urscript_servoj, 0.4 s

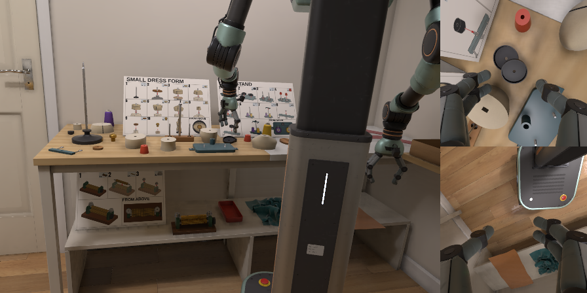R joints -43 2 98 2 -54 -90, 112 -246 767, 0 0 -100, 0 100 0, 59, tips 0 -39 145, 12 38 146, -12 38 146. L joints -7 17 86 19 -67 41, 420 337 841, 22 -4 -97, -72 -68 -14, 67, tips 0 43 146, 12 -42 146, -12 -42 146. Torso joints 914. Base. Camera -1032 174 1151, 95 13 -27, 15 -99 6
servoj([-0.7535, 0.0282, 1.7026, 0.0268, -0.9502, -1.5672]) # right
rq_move(135) # right
set_thumb([0.000, -0.039, 0.145]) # right
set_index([0.012, 0.038, 0.146]) # right
set_middle([-0.012, 0.038, 0.146]) # right
servoj([-0.1188, 0.2936, 1.5042, 0.3398, -1.1658, 0.7099]) # left
rq_move(119) # left
set_thumb([0.000, 0.043, 0.146]) # left
set_index([0.012, -0.042, 0.146]) # left
set_middle([-0.012, -0.042, 0.146]) # left
set_torso([0.914])
set_base([0.000, 0.000, 0.0000])

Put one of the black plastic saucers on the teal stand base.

rq_move(134) # right
servoj([-0.1460, 0.2937, 1.4714, 0.3641, -1.0444, 0.5912]) # left
rq_move(117) # left
set_index([0.012, -0.043, 0.146]) # left
